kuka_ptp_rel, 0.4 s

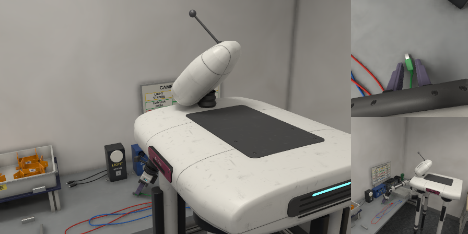R joints 63 95 -102 123 85 -47 5, 706 74 27, 28 42 -86, 83 -56 0, 26. Torso joints 598. Base. Camera -586 420 838, 87 -37 -32, -40 -92 -3

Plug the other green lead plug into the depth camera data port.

PTP_REL {A1 -1.35, A2 -4.11, A3 4.82, A4 -10.49, A5 20.05, A6 -9.09, A7 -19.29}
